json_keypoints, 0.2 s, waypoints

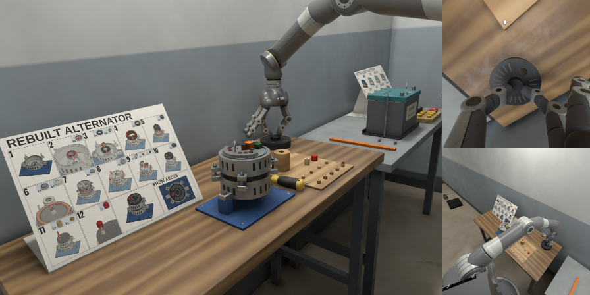R 221 -711 56, 0 0 -100, 96 -28 0, 15, tips 0 -20 176, 30 112 167, 0 19 179, -30 112 167. Base. Camera 900 428 433, -34 -88 -31, -92 38 -7
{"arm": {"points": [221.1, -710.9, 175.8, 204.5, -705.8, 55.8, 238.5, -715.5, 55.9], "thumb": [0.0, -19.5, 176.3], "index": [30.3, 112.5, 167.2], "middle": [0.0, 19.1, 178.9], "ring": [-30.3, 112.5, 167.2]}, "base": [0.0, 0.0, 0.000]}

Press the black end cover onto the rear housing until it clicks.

{"arm": {"points": [221.1, -711.0, 174.8, 211.6, -707.9, 54.8, 231.1, -713.5, 54.9], "thumb": [0.0, -9.8, 172.5], "index": [30.3, 108.7, 169.7], "middle": [0.0, 1.5, 172.1], "ring": [-30.3, 108.7, 169.7]}, "base": [0.1, 0.0, 0.000]}
